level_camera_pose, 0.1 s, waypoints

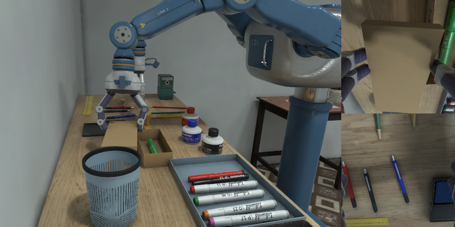R -121 235 992, -1 100 1, 22 1 -98, 126, tips 0 -75 146, 12 74 147, -12 74 147. L -122 247 662, -1 98 -21, 99 3 11, 74, tips 0 48 146, 12 -43 146, -12 -43 147. Camera 330, 1 30 95, 100 -4 0
R470559498499600501522501402126t500500500i500500500m500500500 L470562416499598479599503511074t500500500i500500500m500500500

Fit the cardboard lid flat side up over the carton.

R470559498499600501522501403126 L470562417502598479597503523060t500483499i500513499m500513499
